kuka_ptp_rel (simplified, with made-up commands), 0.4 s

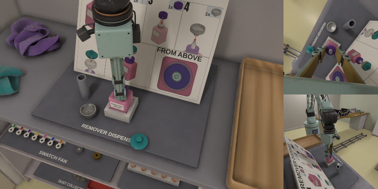R joints 13 50 77 0 52 142, 933 -213 131, 0 0 -100, 42 -91 0, 44. Torso joints 227. Camera 719 225 668, 20 -61 -76, -95 -32 1

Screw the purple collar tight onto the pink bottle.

PTP_REL {A1 -0.03, A2 0.02, A3 -0.12, A4 -0.11, A5 0.20, A6 6.63}
GRIP(34.8)
